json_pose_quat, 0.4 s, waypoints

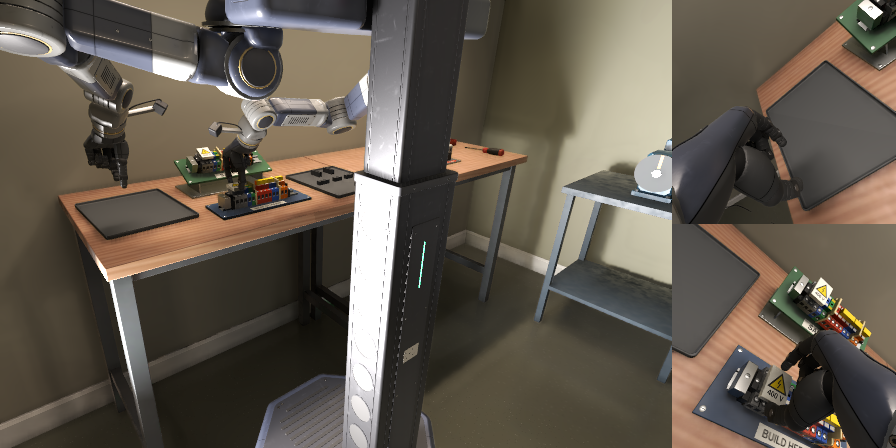R 416 78 898, 3 0 -100, 100 -1 3, 30, tips 15 16 124, 15 77 126, 6 44 65, -9 41 58, -22 41 52. L 445 357 948, 1 0 -100, -100 0 -1, 28, tips 15 -17 125, 15 -77 125, 6 -43 74, -10 -40 66, -21 -39 59. Base. Camera -579 570 1235, 70 -60 -39, -65 -76 3
{"right": {"position": [0.416, 0.078, 0.898], "rotation": [0.011, 0.709, 0.705, 0.009], "gripper": 0.030, "thumb": [0.015, 0.016, 0.124], "index": [0.015, 0.077, 0.126], "middle": [0.006, 0.044, 0.065], "ring": [-0.009, 0.041, 0.058], "little": [-0.022, 0.041, 0.052]}, "left": {"position": [0.445, 0.357, 0.948], "rotation": [0.003, -0.708, 0.706, -0.001], "gripper": 0.028, "thumb": [0.015, -0.017, 0.125], "index": [0.015, -0.077, 0.125], "middle": [0.006, -0.043, 0.074], "ring": [-0.010, -0.040, 0.066], "little": [-0.021, -0.039, 0.059]}, "base": [0.000, 0.000, 0.000]}

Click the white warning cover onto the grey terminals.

{"right": {"position": [0.416, 0.072, 0.943], "rotation": [0.011, 0.709, 0.705, 0.008], "gripper": 0.035, "thumb": [0.015, 0.013, 0.124], "index": [0.015, 0.081, 0.126], "middle": [0.006, 0.044, 0.073], "ring": [-0.010, 0.040, 0.065], "little": [-0.021, 0.040, 0.057]}, "left": {"thumb": [0.015, -0.016, 0.124], "little": [-0.021, -0.040, 0.059]}}
